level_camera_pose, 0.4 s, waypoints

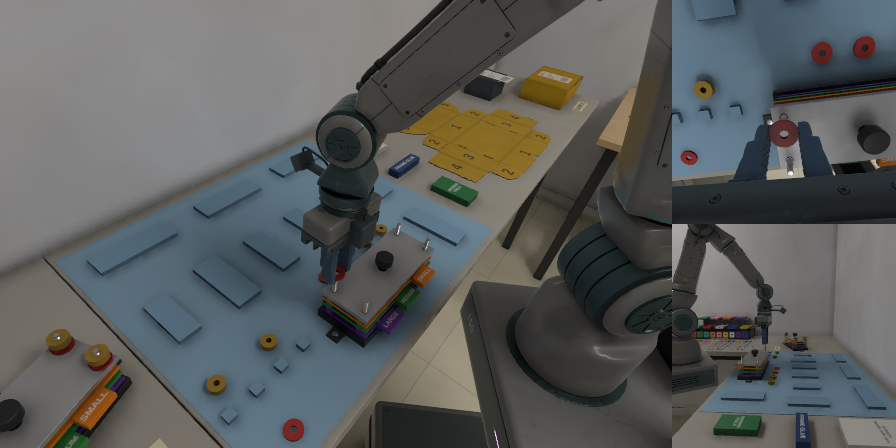R 38 429 419, 0 100 0, 66 0 75, 26. Base. Camera 543, 5 63 77, 100 -9 0
R510607355500600500566500575026 B500500500

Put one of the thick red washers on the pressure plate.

R509609355500600500566500575022
